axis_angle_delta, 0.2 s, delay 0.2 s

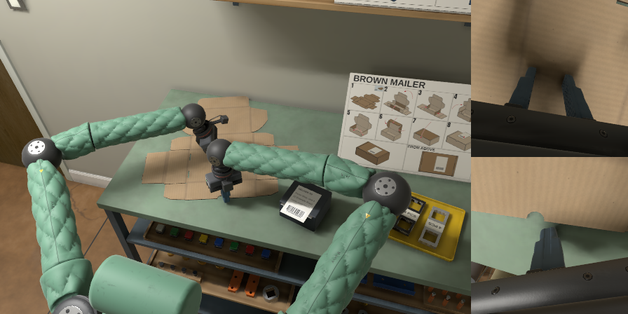R 623 43 947, -7 -2 -100, 65 -76 -3, 0. L 820 133 944, 12 -35 -93, -95 -32 0, 38. Base. Camera -196 -347 2100, 64 26 -73, 31 -95 -7

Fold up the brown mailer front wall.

right position: 0.0 0.0 0.1; rotation: 0.16 -0.68 0.71 0.1; gripper: 0.0
left position: -0.4 -0.1 -1.0; rotation: 0.45 0.88 0.14 0.1
base: 0.0 0.0 0.0
